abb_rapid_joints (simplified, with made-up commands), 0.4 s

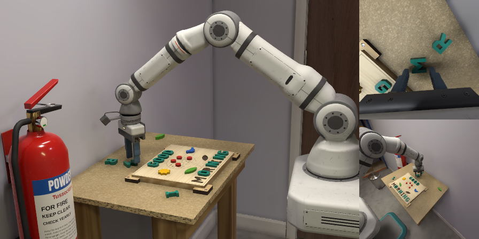R joints 1 48 81 0 51 -50, 694 -17 28, 0 0 -100, 76 -65 0, 46. Torso joints 502. Base. Camera 92 1282 579, 30 -91 -29, -95 -31 -3
MoveAbsJ [1.5,47.7,80.9,-0.3,51.3,-50.5], v10, fine, tool0;
g_MoveTo 46.5;
Set_torso [502.2];
Set_base [0.0,0.0,0.0];

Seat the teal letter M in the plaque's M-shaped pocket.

MoveAbsJ [1.5,48.5,81.0,-0.3,50.5,-50.4], v30, fine, tool0;
Set_base [0.1,0.0,0.0];
